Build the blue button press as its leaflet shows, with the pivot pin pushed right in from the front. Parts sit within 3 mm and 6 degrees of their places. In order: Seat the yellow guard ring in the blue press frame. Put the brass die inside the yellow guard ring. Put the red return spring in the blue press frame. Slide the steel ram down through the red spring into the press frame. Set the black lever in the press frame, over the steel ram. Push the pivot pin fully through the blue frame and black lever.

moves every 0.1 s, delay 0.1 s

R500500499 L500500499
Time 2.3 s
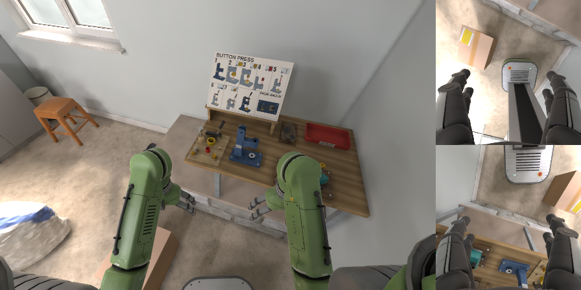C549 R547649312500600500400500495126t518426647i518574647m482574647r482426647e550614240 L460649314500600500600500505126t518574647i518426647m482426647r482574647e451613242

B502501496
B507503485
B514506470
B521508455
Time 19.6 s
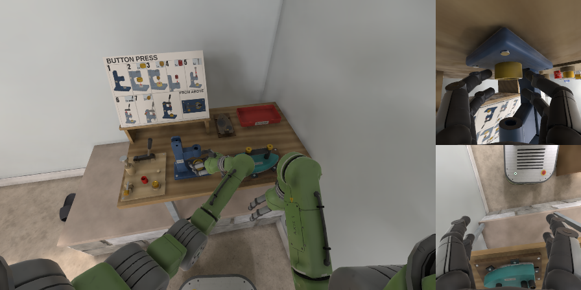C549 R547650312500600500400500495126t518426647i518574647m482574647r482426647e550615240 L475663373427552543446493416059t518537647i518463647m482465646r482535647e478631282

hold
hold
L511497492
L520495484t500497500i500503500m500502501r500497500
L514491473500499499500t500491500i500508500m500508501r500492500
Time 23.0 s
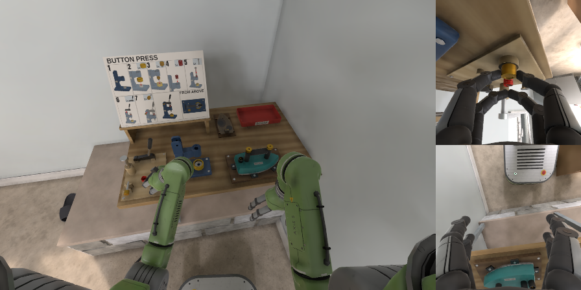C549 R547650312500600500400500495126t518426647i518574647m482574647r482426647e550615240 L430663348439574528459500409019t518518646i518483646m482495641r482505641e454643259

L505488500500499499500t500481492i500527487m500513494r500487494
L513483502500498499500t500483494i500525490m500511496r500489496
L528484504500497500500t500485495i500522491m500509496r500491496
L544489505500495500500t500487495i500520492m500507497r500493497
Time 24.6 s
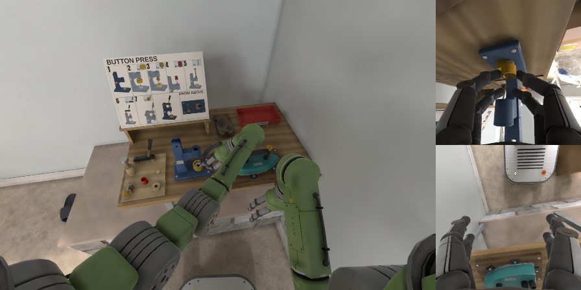C549 R546651311500600500400500495126t518426647i518574647m482574647r482426647e549616239 L486655368433574510484499401022t518519647i518481647m482486645r482515646e486616297

R498499498 L488501502t500491497i500514495m500508498r500492497
L493500500t500492497i500512496m500504499r500496499
L497499500t500494498i500510497m500499500r500500501
L498499500t500495499i500508498m500496501r500504502
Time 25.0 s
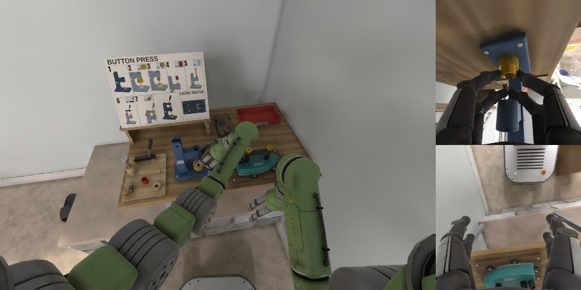C549 R547651312500600500400500495126t518426647i518574647m482574647r482426647e550616240 L482655372434574511485500401021t518518646i518482647m482493643r482507643e484616299

Lt500496499i500506499m500495502r500505502
Lt500497499i500505499m500495502r500505502
Lt500497499i500504499m500496501r500505501
Lt500498499m500497501
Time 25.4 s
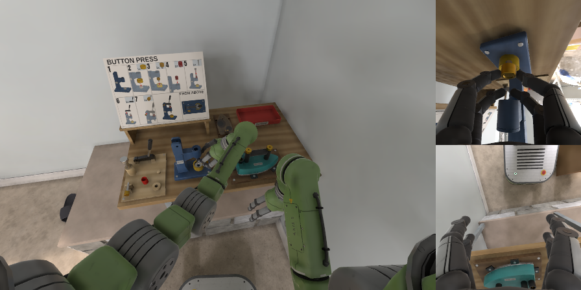C549 R547651311500600500400500495126t518426647i518574647m482574647r482426647e550616240 L482655372434574511484500401022t518519647i518481647m482487645r482512645e484616299

Li500503499m500497501
Lr500502501
Lt500495498i500507498m500502499r500498499
Lt500493498i500510497m500506498r500494498
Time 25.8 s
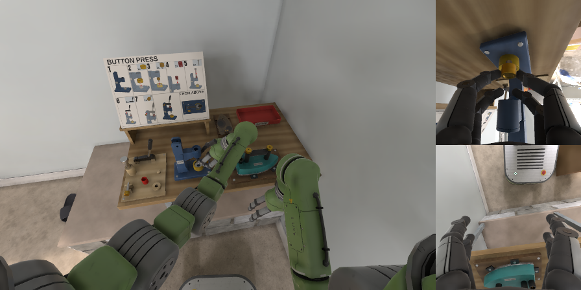C549 R546651312500600500400500495126t518426647i518574647m482574647r482426647e550616240 L482655372434574511484500401022t518519647i518481647m482485646r482515646e484616299

Li500511496m500507497r500493497
Lt500492498i500512496m500506498r500494498
L498499499t500494498i500509497m500501500r500499500e499505501
L492499499500500499500t500495498i500507498m500497501r500503501
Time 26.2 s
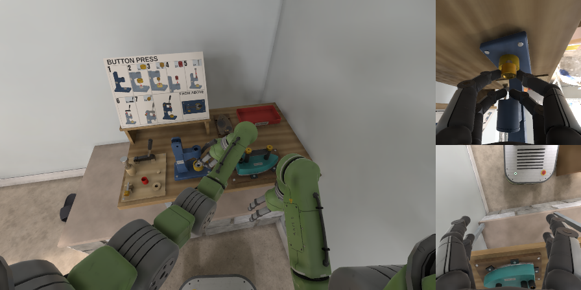C549 R547651312500600500400500495126t518426647i518574647m482574647r482426647e550616240 L482655372434574511484500401021t518518647i518482647m482491643r482509643e484616299

L487499500500500498500t500497499i500505498m500495502r500505502
L485499501i500504499m500495502r500505502
L485500501t500497499m500496501
L488501501i500504499r500502501
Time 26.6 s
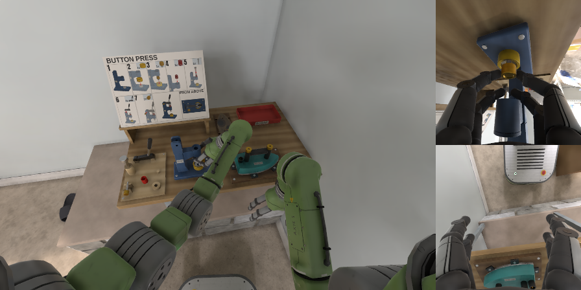C549 R547649311500600500400500495126t518426647i518574647m482574647r482426647e550615240 L477654372435576511484501401022t518519647i518481647m482487645r482513645e481618298

L490503500t500498499
L492504500t500497499i500505498
L494504500t500496499i500507498m500502500r500498500
L497504499t500493498i500509497m500505498r500495498
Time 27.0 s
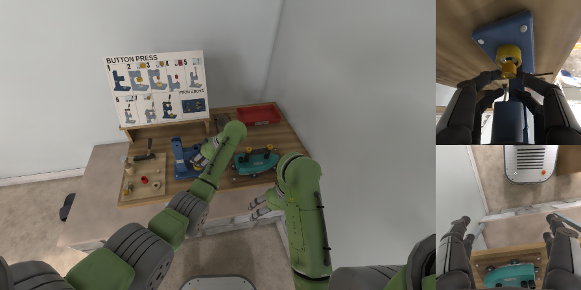C549 R547649312500600500400500495126t518426647i518574647m482574647r482426647e550615240 L473656373435576511484500401022t518519647i518481647m482485645r482514646e479620298

L499504499i500510497m500506498r500494498
L499505499t500494498i500509497m500503499r500497498
L500505499t500496498i500507498m500499500r500501500
L499504499t500497499i500505498m500497501r500504501
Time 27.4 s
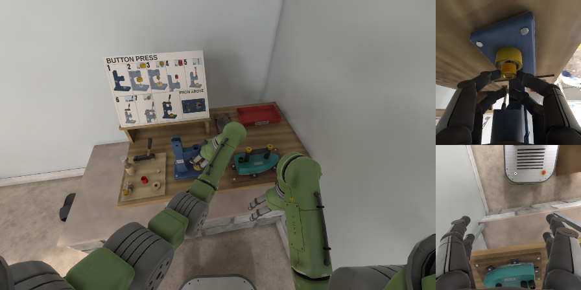C549 R547649312500600500400500495126t518426647i518574647m482574647r482426647e550615240 L473658373435576511484500401021t518518647i518481647m482490644r482509644e479620298

L499502499i500504499m500496502r500505502
Lt500496499i500506498m500499501r500502501
Lt500494498i500509497m500503499r500497499
hold
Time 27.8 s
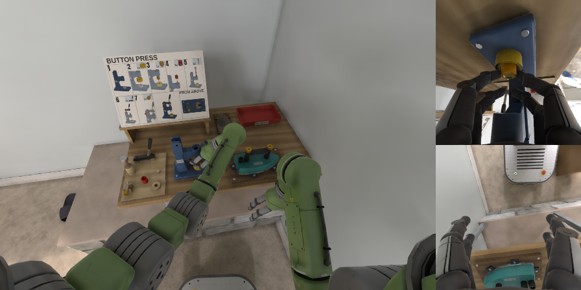C549 R546649312500600500400500495126t518426647i518574647m482574647r482426647e550615240 L473659373435576511484501401021t518519646i518481647m482487645r482513645e479620298

Lm500502499r500498499
Lt500496499i500506498
Lt500499500i500502500m500499501
Lt500501500i500499500m500498501r500502501
Lt500502500i500498500m500497501r500503501
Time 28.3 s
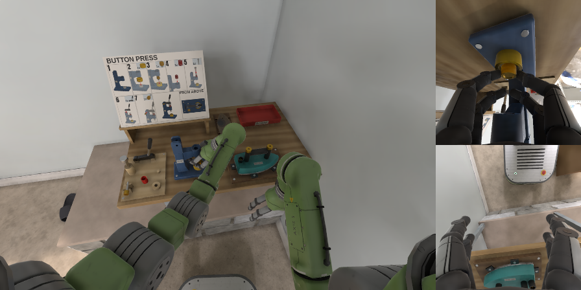C549 R546650312500600500400500495126t518426647i518574647m482574647r482426647e550615240 L473659373435576511484500401022t518519647i518481647m482489645r482511644e478620298

Lt500502500i500498500m500497500r500504501
Lt500502500i500497500m500497500r500504500
Lt500505500i500493500m500492500r500508500
Lt500506500i500490500m500489501r500511501
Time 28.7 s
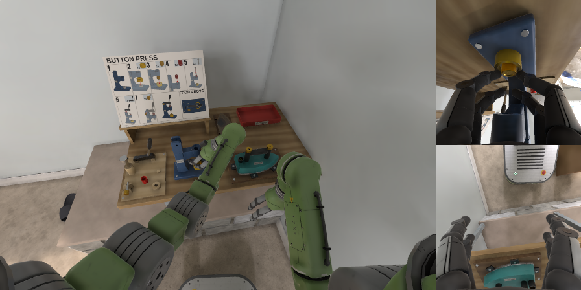C549 R547649312500600500400500495126t518426647i518574647m482574647r482426647e550615240 L473659373435576511484501401025t518522647i518480646m482486645r482515645e479620298

Li500489500m500489501r500510501
Li500489501r500507501
Li500491501m500496501r500504501
Li500500501
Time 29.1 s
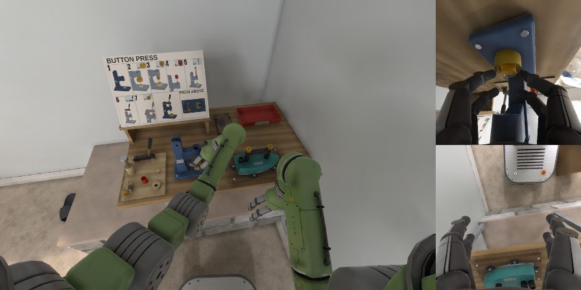C549 R547649312500600500400500495126t518426647i518574647m482574647r482426647e550615240 L473659373435576511484500401041t518527647i518470646m482475646r482525646e478620298

Li500504500
Lm500499500r500501500
hold
L502499499
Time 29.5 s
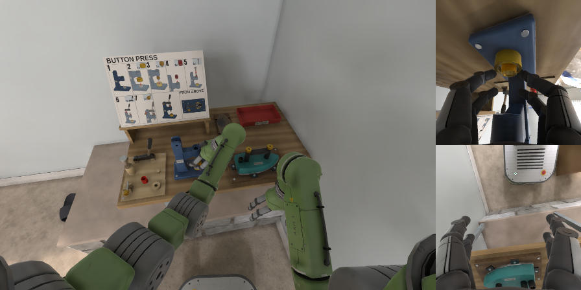C549 R547649312500600500400500495126t518426647i518574647m482574647r482426647e550615240 L473659373435576511484501401039t518527647i518472647m482473647r482527647e478620298

L513498497
L523497492
L521499479499505498500t501496499i500506499m500506499r500494499
L510503465499510496500t501499500i500501500m500501500r500499500
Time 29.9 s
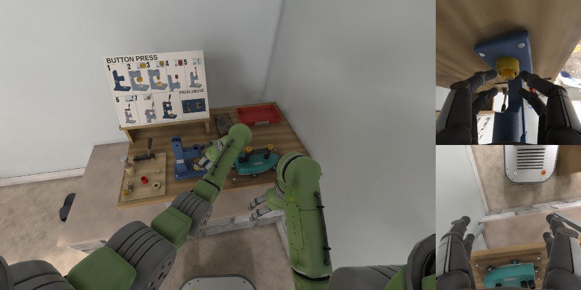C549 R547649311500600500400500495126t518426647i518574647m482574647r482426647e550615240 L478659372435576511484501401039t518527647i518473646m482473646r482527647e481619297

L490507454498513495500t500495499i500507499m500507499r500493499
L472507452498515495500t500501501i500499501m500498501r500502501
L457505460497516494500
L448501471497517495500
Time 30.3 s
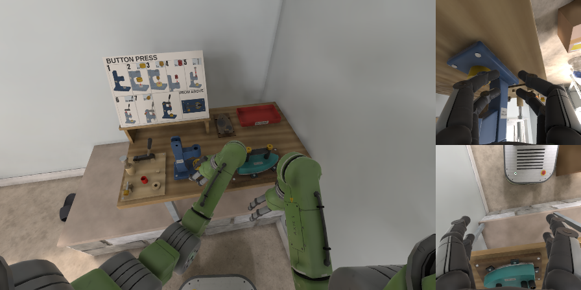C549 R546649312500600500400500495126t518426647i518574647m482574647r482426647e550615240 L474661354445581522464501407032t518524646i518477646m482477646r482523646e473633280

L442497485496516495500t500501500i500498500r500502500
L440495496496516495500
L440492503496516496500
L441491506496517496500
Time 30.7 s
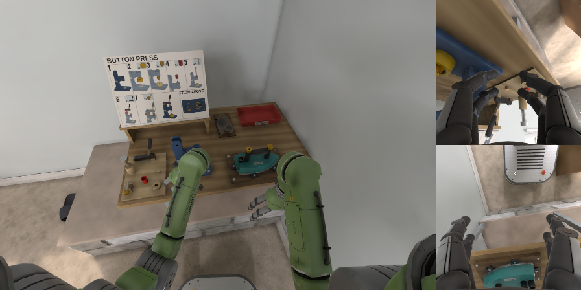C549 R547649312500600500400500495126t518426647i518574647m482574647r482426647e550615240 L455661349457586528446500416035t519526647i518474647m482474647r482526647e459641266

L442490507496516496500
L444492507496515496500
L451495505497513497500
L461498503498511498500
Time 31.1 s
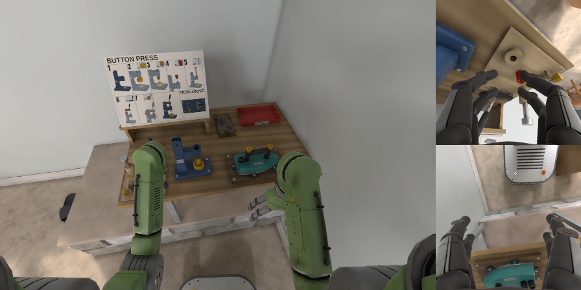C549 R547649312500600500400500495126t518426647i518574647m482574647r482426647e550615240 L431657351470590532428500431036t519526647i518474647m482474647r482526647e451641266

L475500500498508499500
L486501500499504500500
L493502500500502500500
L497502500500501500500
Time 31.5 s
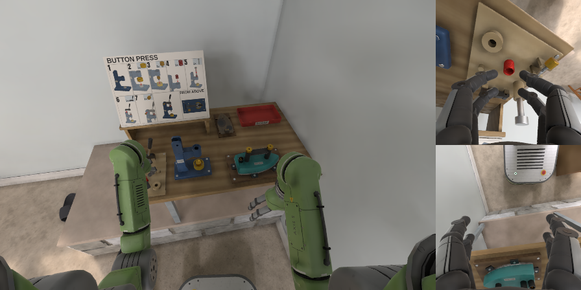C549 R547649312500600500400500495126t518426647i518574647m482574647r482426647e550615240 L419658352476591533420500441036t519526647i518474647m482474647r482526647e447640267

hold
hold
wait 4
L501499499
hold
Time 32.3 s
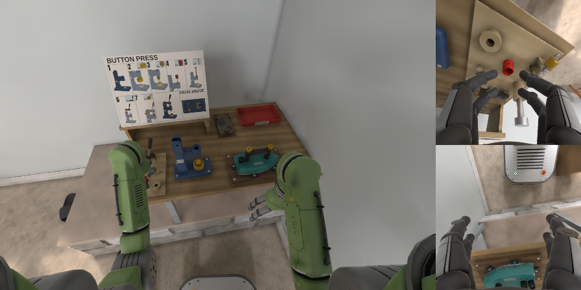C549 R547649312500600500400500495126t518426647i518574647m482574647r482426647e550615240 L419658352476592533419500441036t519526647i518474647m482474647r482526647e446641267

hold
hold
L498508502
L497516505
L496518506
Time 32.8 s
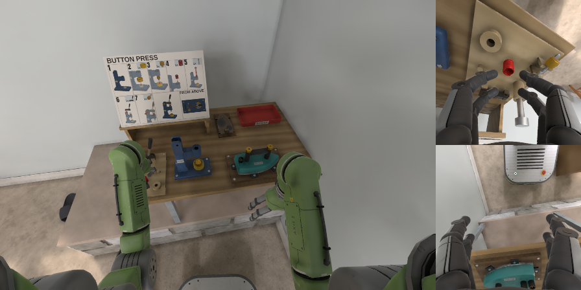C549 R547649312500600500400500495126t518426647i518574647m482574647r482426647e550615240 L419659353476591533419500441036t519526647i518474647m482474647r482526647e446641267

L497514505
L497509504
L498506502
L500503500
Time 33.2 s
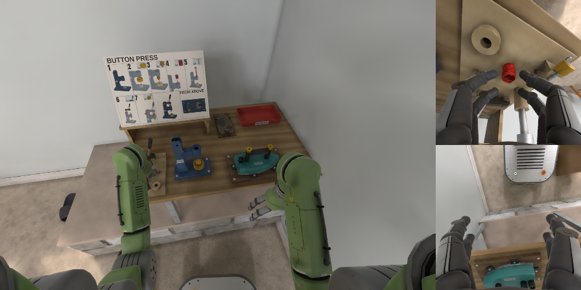C549 R547649312500600500400500495126t518426647i518574647m482574647r482426647e550615240 L417665355476592532419500441036t519526647i518474647m482474647r482526647e446641267

L500502499
hold
hold
hold
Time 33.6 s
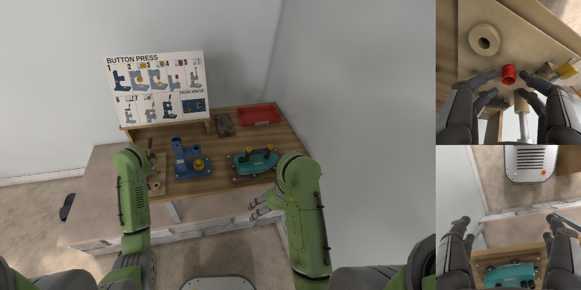C549 R547649312500600500400500495126t518426647i518574647m482574647r482426647e550615240 L417667355476592533419500441036t519526647i518474647m482474647r482526647e446642266

Lt500494500i500506500m500506500r500494500
Lt500489500i500511500m500511500r500489500
Lt500491497i500513496m500514496r500486496
Lt500499500i500501500m500502500r500498500
Lt500500499i500499500m500502500r500498500
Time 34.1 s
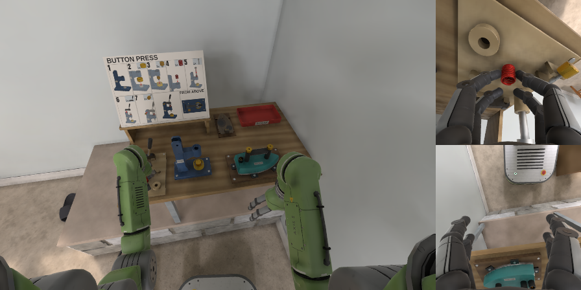C549 R547649312500600500400500495126t518426647i518574647m482574647r482426647e550615240 L417667355476592533419500441021t519519646i518482646m482485645r482515645e446642266

Lt500487496i500516495m500514495r500486496
Lt500474488i500536482m500534482r500467482
Lt500465480i500548467m500543468r500457469
L500497500t500468482i500544471m500531477r500469477
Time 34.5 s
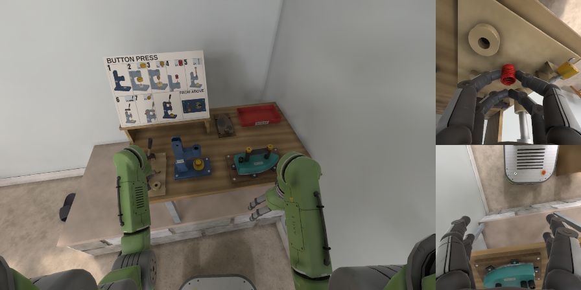C549 R547649312500600500400500495126t518426647i518574647m482574647r482426647e550615240 L417667355476592533419500441019t519517646i518482646m482495642r482506642e446642266

L500494500t500470484i500541474m500528481r500472481
L502487499500499501500t500473486i500539478m500525485r500475484
L506477498500498501500t500475488i500536480m500523487r500477486
L516471497500494500500t500476488i500535481m500521487r500478487
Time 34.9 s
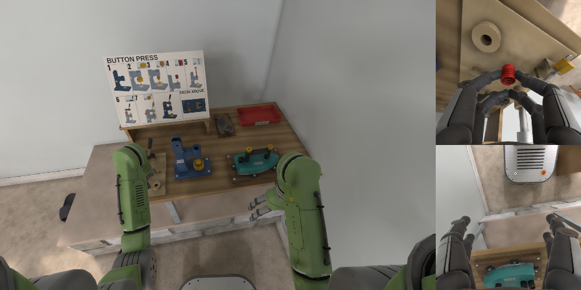C549 R547649312500600500400500495126t518426647i518574647m482574647r482426647e550615240 L417663355475591532420499440017t519516646i518483646m482496642r482505642e446641267

L530469495500490500500t500477489i500533482m500520488r500480488
L542471492500488500500t500478490i500532484m500519489r500481489
L548473490500487500500i500531484m500518490r500481490
L550476491500487500500t500479491i500531485r500482490
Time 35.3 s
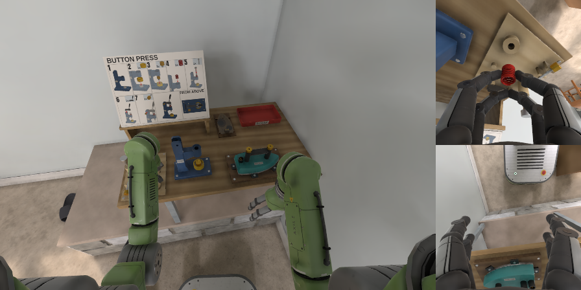C549 R547649312500600500400500495126t518426647i518574647m482574647r482426647e550615240 L430651353471591529429500430018t519516646i518483646m482495642r482506642e450638271

L550478492500486500500m500517491
L550478494500486499500t500479491i500529486r500483491
L551477497500487499500t500480491m500516491r500484491
L549476502500487500500i500527487m500515492r500485492
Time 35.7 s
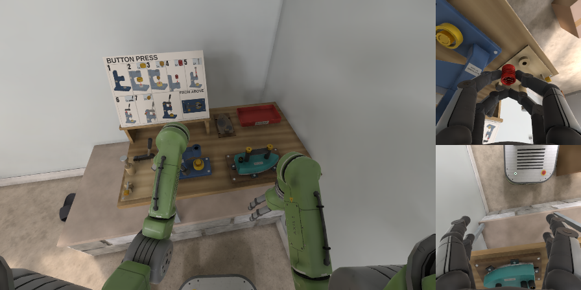C549 R547649312500600500400500495126t518426647i518574647m482574647r482426647e550615240 L451642351466591523444500417018t519517646i518483646m482495642r482506642e457630274

L547474510500487500500t500482492i500526488m500514493r500486493
L541473521500487499500m500513493
L533474532500487499500i500525489
L523477538501488499500r500487493
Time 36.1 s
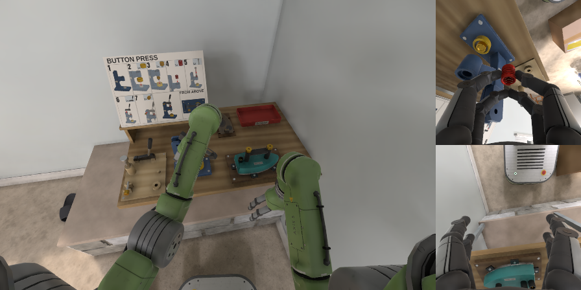C549 R547649312500600500400500495126t518426647i518574647m482574647r482426647e550615240 L469632357462591516460499408018t519517646i518483646m482495642r482506643e465610280

L514482539501489500500t500483493m500512494
L505488532501492499500
L499495521501495499500
L496501510
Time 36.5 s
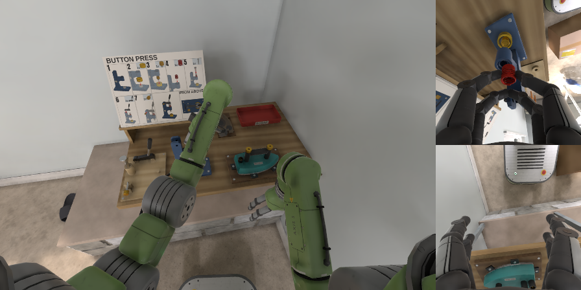C549 R546650311500600500400500495126t518426647i518574647m482574647r482426647e550615239 L474626371460591510474499403018t519517646i518483646m482495642r482506643e472597296

L496504504i500524490r500488494
L497504501
L498504500
hold
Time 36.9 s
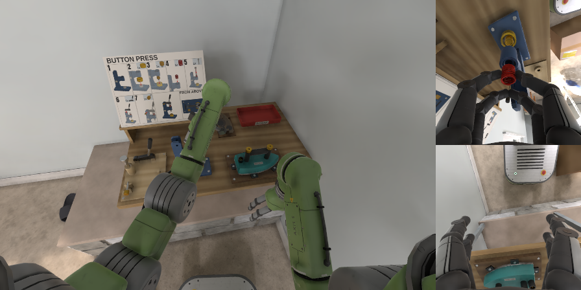C549 R547649312500600500400500495126t518426647i518574647m482574647r482426647e550615240 L473628373460591510475500403018t519517646i518482646m482495642r482506643e472598300

Li500523490m500511494
Lt500484493
Lr500489494
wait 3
L498499499
hold
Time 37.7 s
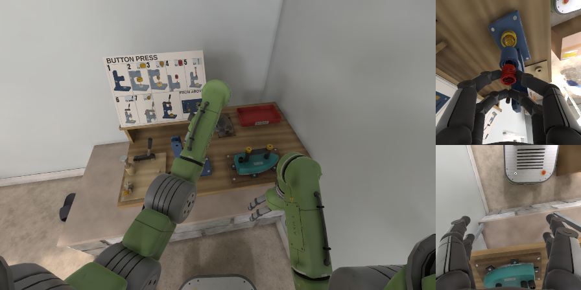C549 R547649312500600500400500495126t518426647i518574647m482574647r482426647e550615240 L473628373460591510475500403018t519517646i518482646m482495642r482506643e472599299

hold
hold
L500503498t500483493i500524490m500512494r500488494
L500506498
L499506498
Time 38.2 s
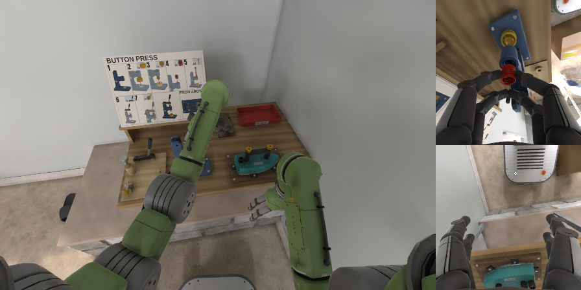C549 R547649312500600500400500495126t518426647i518574647m482574647r482426647e550615240 L472629373460591510475500403018t519517646i518482646m482495642r482506643e472599299

L499504499e499501500
L499502499e499498500
L500501499e500498500
Le500499500
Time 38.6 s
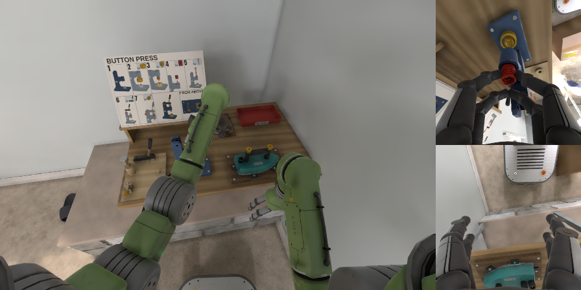C549 R547650312500600500400500495126t518426647i518574647m482574647r482426647e550615240 L472631373460591510475500403018t519517646i518482646m482495642r482506643e472601299

hold
Li500523490m500511494
hold
Lt500488495i500518493m500508496r500491496
Lt500496499i500506498m500503499r500497499
Lt500501500i500499500m500499500r500501500
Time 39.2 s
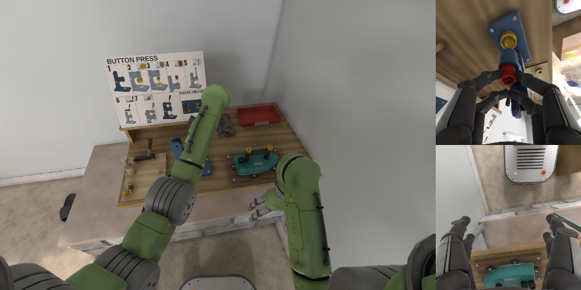C549 R547650312500600500400500495126t518426647i518574647m482574647r482426647e550615240 L472632373460591510475500403019t519517646i518482646m482495642r482506643e472601299

L499500499t500501500i500499500m500499500r500501500
Lt500502500i500499500m500498500r500502500
Lt500502500i500498500m500498500r500502500
Lt500505500i500495500m500492501r500508501
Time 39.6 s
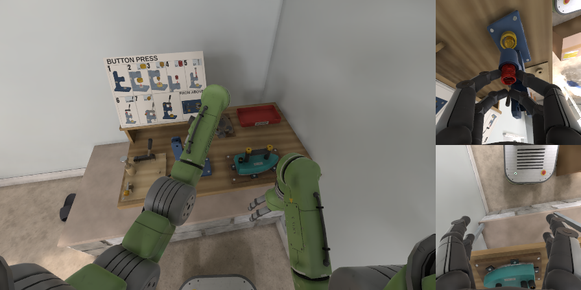C549 R547650312500600500400500495126t518426647i518574647m482574647r482426647e550615240 L472632373460591510475500403023t519519647i518480647m482493643r482508643e472601299

Lt500507500i500493500m500486503r500514503
Lt500505500i500495500m500485503r500514503
Lm500489502r500510502
Lm500493501r500506501
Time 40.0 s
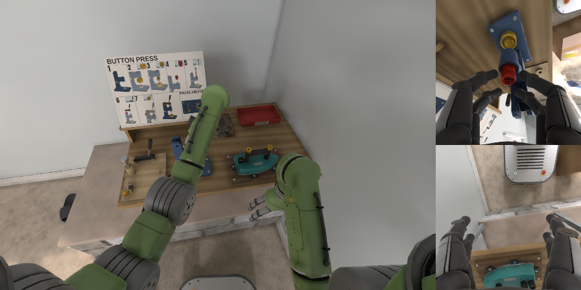C549 R547650312500600500400500495126t518426647i518574647m482574647r482426647e550615240 L472632373460591510475500403036t519526647i518474647m482480646r482521646e472601299

hold
hold
hold
L504487497t500503500i500497500m500496500r500504500
L506474496500501500500
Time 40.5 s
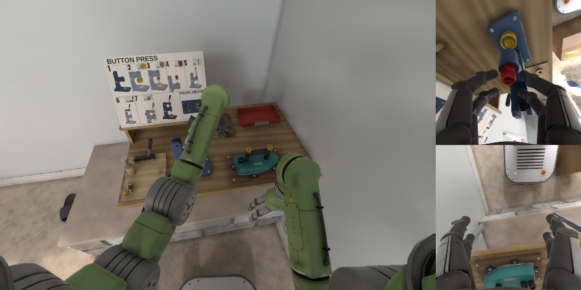C549 R547650312500600500400500495126t518426647i518574647m482574647r482426647e550615240 L472632373460591510475500403036t519526647i518474647m482475646r482525646e472601299

L491464497500507499500t500503500i500497500r500504500
L471464498500513499500
L453471499500516499500
L445482500499516500500
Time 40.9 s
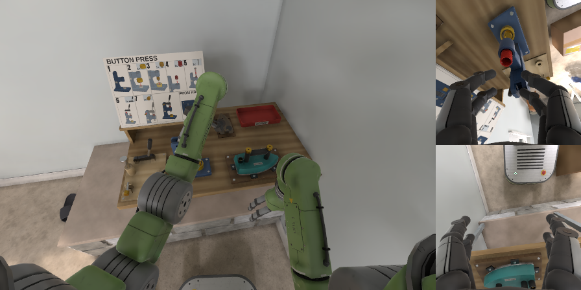C549 R546650311500600500400500495126t518426647i518574647m482574647r482426647e550615240 L469620372462591514466500406043t519529647i518471647m482471646r482529646e469594297

L442497500499516500500
L443508500499516500500
L445517497500516500500
L447521495500516500500
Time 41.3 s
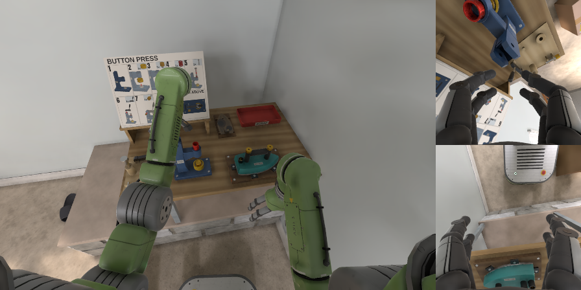C549 R547650312500600500400500495126t518426647i518574647m482574647r482426647e550615240 L449616373467592521447500415043t519530647i518471647m482471646r482530646e458599293

L447525492500516500500
L448525490499516500500
L448525488499516500500
L448523488500516500500
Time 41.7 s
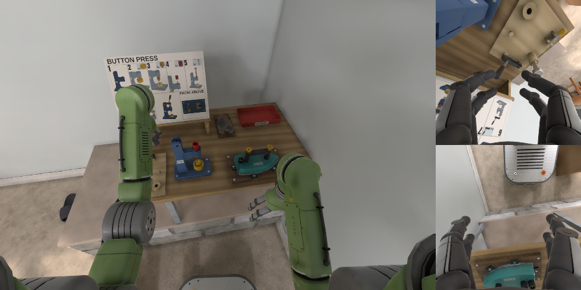C549 R547650312500600500400500495126t518426647i518574647m482574647r482426647e550615240 L425627370474592528427500432043t519530647i518470647m482471646r482530646e447610287

L449524489500516500500
L454524491499515500500
L466525497499511500500
L480524502500507500500
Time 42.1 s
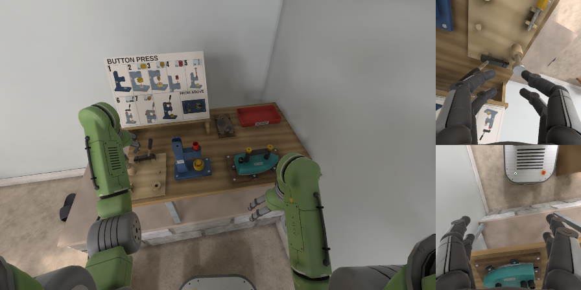C549 R547650312500600500400500495126t518426647i518574647m482574647r482426647e550615240 L404637366481593533413500450043t519530647i518470647m482471646r482530646e438616282

L492518504
L498512503
L500506502
hold
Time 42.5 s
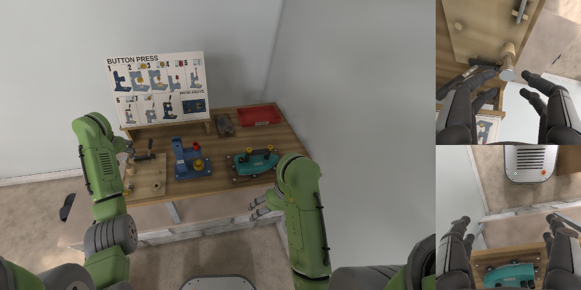C549 R547650312500600500400500495126t518426647i518574647m482574647r482426647e551615240 L399645367484593533410500456043t519530647i518470647m482471646r482530646e436619281

L500500500
hold
hold
hold
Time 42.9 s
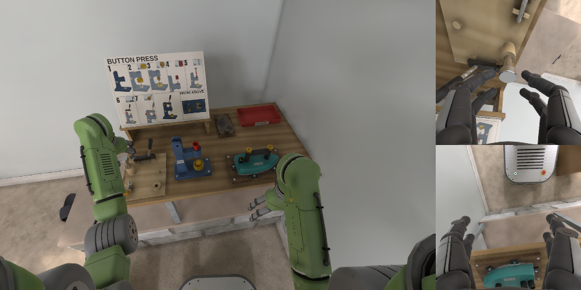C549 R547650312500600500400500495126t518426647i518574647m482574647r482426647e550615240 L398646368484593534410500456043t519530647i518470647m482471646r482530646e436620281

hold
hold
L501499499
hold
L501499499
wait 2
Lt500494500i500506500m500505500r500495500
Lt500488500i500512500m500510500r500489500
Lt500488500i500512500m500511500r500488500
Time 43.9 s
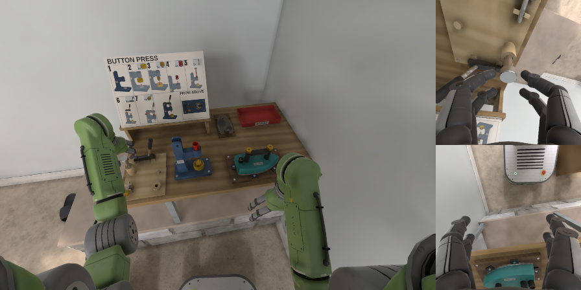C549 R547650312500600500400500495126t518426647i518574647m482574647r482426647e550615240 L399646368484593534410500456038t519527647i518473647m482473646r482528646e436620281

Lt500496499i500506498m500504499r500495499
Lt500486494i500522491m500520493r500480492
Lt500473486i500539478m500535481r500465480
L501499499t500465480i500547469m500542472r500459472
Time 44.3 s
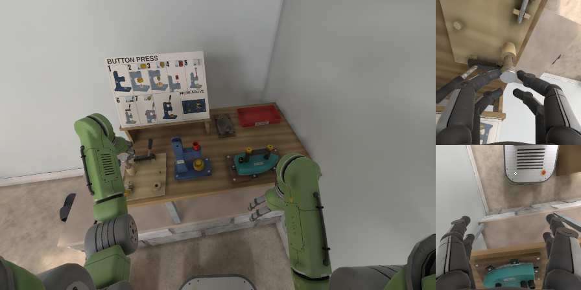C549 R547650312500600500400500495126t518426647i518574647m482574647r482426647e550615240 L399647368484593534410500456024t519520646i518480646m482488643r482511643e436620281

Lm500529479r500472480
L501496499t500464479i500548468m500530479r500471480
L500493499t500465480m500530480r500471481
L500484499
